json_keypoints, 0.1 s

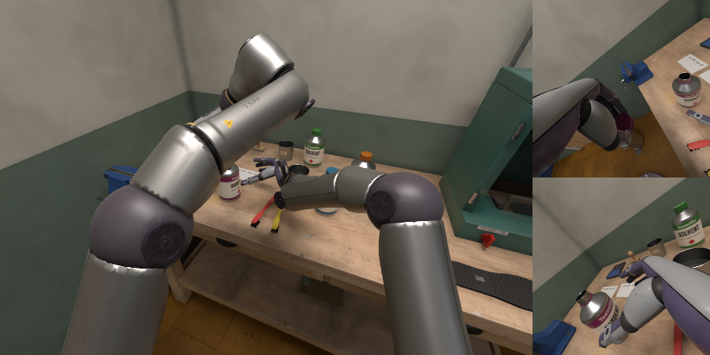R 716 16 129, 33 88 -34, 94 -35 0, 106, tips 17 -12 136, 28 114 137, 5 116 138, -18 116 134. L 528 89 287, 0 1 -100, -34 -94 -1, 29, tips 16 -27 136, 24 -73 138, 6 -73 138, -13 -67 134. Camera 58 -4 580, 81 -4 -59, -4 -100 0
{"right": {"points": [676.9, -90.1, 170.0, 657.3, 37.5, 129.0, 775.0, -6.4, 128.7], "thumb": [16.9, -12.4, 135.5], "index": [28.4, 114.5, 137.4], "middle": [5.5, 115.5, 138.1], "ring": [-17.7, 116.1, 133.6]}, "left": {"points": [528.2, 87.9, 407.2, 519.6, 65.7, 287.0, 536.6, 112.0, 287.4], "thumb": [16.5, -27.4, 136.5], "index": [24.4, -73.2, 138.0], "middle": [5.5, -73.1, 138.2], "ring": [-13.2, -67.0, 133.9]}}

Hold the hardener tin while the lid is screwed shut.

{"right": {"points": [685.8, -67.7, 161.0, 665.0, 59.8, 120.0, 783.1, 17.0, 119.7], "thumb": [16.8, -12.1, 136.1], "index": [28.2, 114.7, 138.0], "middle": [5.5, 115.7, 138.0], "ring": [-17.2, 115.6, 133.7]}, "left": {"points": [528.1, 87.9, 407.2, 522.2, 73.0, 287.1, 533.9, 104.8, 287.3], "thumb": [18.5, -44.3, 132.0], "index": [23.5, -61.0, 134.7], "middle": [5.5, -65.1, 135.2], "ring": [-13.3, -67.6, 134.0]}}
